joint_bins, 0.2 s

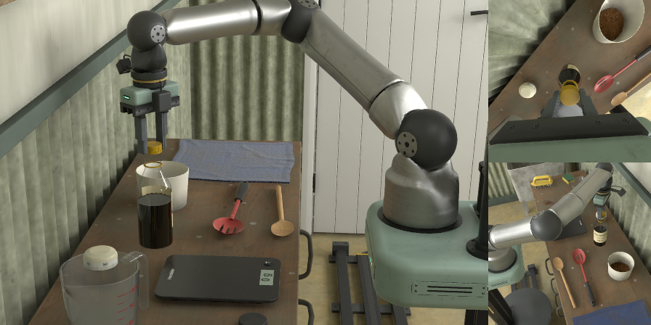R joints -132 -60 -90 92 -60 89 -96, 569 8 1013, 0 0 -100, -64 -77 1, 36. Torso joints 484. Camera 281 1466 1486, 7 -94 -33, -100 -7 0

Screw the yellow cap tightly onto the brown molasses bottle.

128 126 126 131 126 125 129 61 128
